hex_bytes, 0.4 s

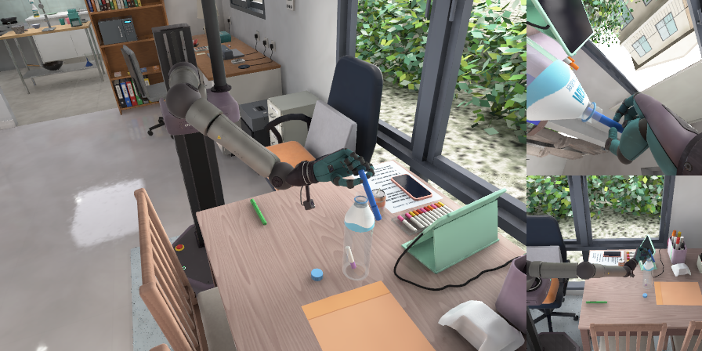R 205 462 696, 46 -23 -86, 85 -19 50, 3, tips 18 33 106, 18 58 108, 7 44 67, -10 42 59, -22 41 54. Camera 780, -4 53 85, 100 8 0

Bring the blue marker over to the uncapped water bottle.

8A97DF7D3800800800F758037E780B7FC832811800800800800800800800800800
